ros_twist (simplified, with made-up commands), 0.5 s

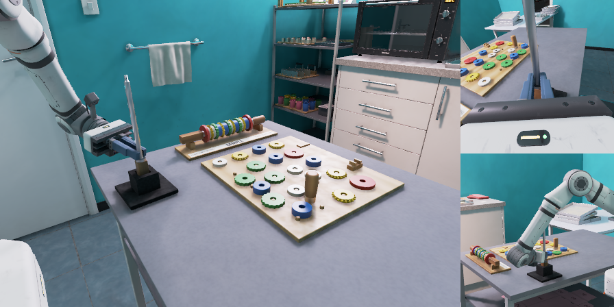R 411 326 106, 41 -88 -26, -91 -42 0, 11. Base. Camera 227 -328 389, 51 75 -42, 81 -58 -4

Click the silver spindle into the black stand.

twist: {linear: {x: 0.000, y: 0.000, z: 0.000}, angular: {x: 0.00, y: 0.00, z: 0.00}}
gripper: {position: 0.030}
cmd_vel: {linear: {x: 0.000, y: 0.000}, angular: {z: 0.000}}
